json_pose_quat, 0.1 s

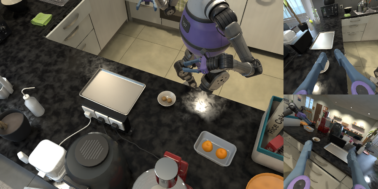R 394 -107 293, 37 92 -7, 92 -37 12, 100. L 338 399 234, 77 -52 -37, -54 -84 7, 22. Camera 735 1185 1232, -10 -57 -81, -95 30 -10
{"right": {"position": [0.394, -0.107, 0.293], "rotation": [0.348, -0.582, -0.443, -0.587], "gripper": 0.100}, "left": {"position": [0.338, 0.399, 0.234], "rotation": [0.187, 0.799, -0.212, 0.531], "gripper": 0.022}}

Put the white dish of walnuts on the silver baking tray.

{"right": {"position": [0.394, -0.107, 0.292]}, "left": {"position": [0.349, 0.392, 0.211], "rotation": [0.130, 0.826, -0.228, 0.499]}}
